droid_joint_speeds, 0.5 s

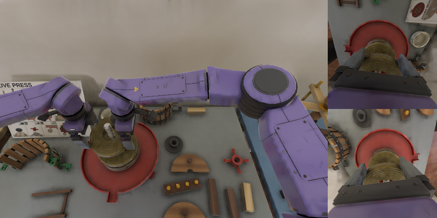R joints 103 -3 76 85 77 94 147, 410 118 250, -1 -2 -100, -100 0 1, 94. L joints 122 70 54 125 66 95 113, 413 272 251, 1 1 -100, 100 -1 1, 94. Torso joints 801. Base. Head 0 52. Camera 126 1 761, 62 0 -79, 0 -100 0

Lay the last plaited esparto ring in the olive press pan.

[-0.21, -0.04, -0.13, -0.06, -0.11, -0.17, 0.09, 0.00, -0.25, -0.07, -0.09, -0.06, -0.10, -0.32, 0.18, 0.00, 0.000, 0.000, 0.000, 0.000, 0.00, 0.00]
